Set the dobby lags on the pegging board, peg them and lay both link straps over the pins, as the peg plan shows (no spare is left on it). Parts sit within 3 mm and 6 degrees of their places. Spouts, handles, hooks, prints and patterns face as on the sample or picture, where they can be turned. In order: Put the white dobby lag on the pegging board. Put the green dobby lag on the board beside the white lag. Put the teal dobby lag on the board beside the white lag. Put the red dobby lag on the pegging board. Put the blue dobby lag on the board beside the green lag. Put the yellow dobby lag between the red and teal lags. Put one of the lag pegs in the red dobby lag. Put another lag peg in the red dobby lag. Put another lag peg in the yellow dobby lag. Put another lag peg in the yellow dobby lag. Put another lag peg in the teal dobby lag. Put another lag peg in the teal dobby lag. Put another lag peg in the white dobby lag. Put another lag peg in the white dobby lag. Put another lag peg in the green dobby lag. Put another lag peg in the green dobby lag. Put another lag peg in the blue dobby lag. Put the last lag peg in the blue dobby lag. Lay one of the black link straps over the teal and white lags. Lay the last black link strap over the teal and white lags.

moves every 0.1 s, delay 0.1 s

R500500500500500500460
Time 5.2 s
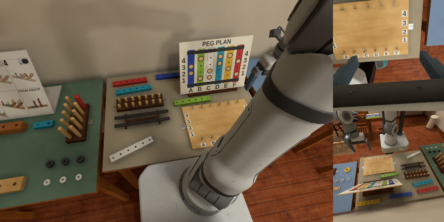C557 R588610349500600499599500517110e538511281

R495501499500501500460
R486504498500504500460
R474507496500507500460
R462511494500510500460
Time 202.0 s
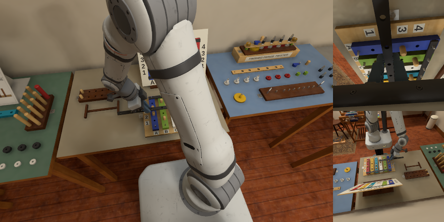C557 R486653352541591507484500599015e498524308

R553500485
R553500484
R552501484
R549503486
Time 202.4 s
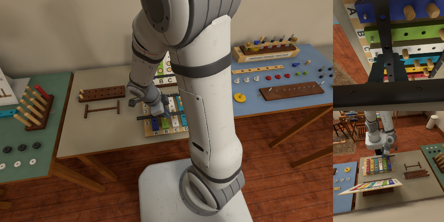C557 R508653345541591507484500599015e509518304

R538505490
R524507493
R510505496
hold
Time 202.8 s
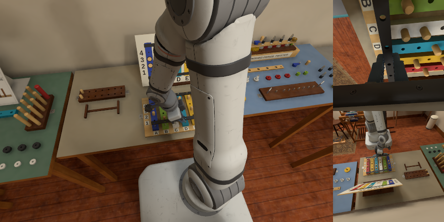C557 R519656342541591506484500599015e513518304

R500500500
hold
hold
R500502500
R500504500
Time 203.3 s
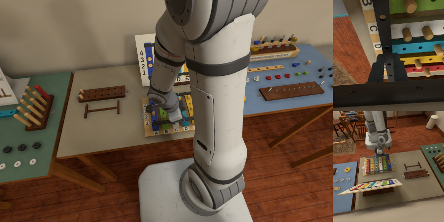C557 R519656342541591507484500599015e513518304

R500506501
R499506501
R499506500
R500505500
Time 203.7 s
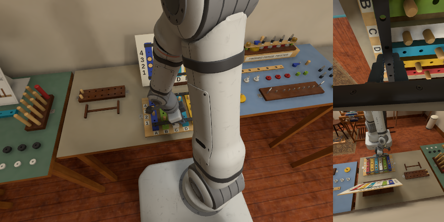C557 R519659342541591507484500599015e512519307

R500505500
R500506500
R500506500
R500506500
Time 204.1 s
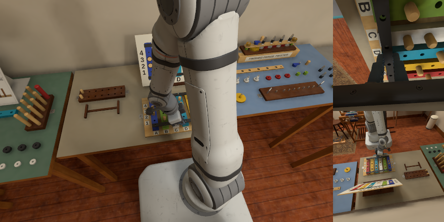C557 R519661342541591507484500599015e510520309

R500505500
R500506500
R500505500
hold
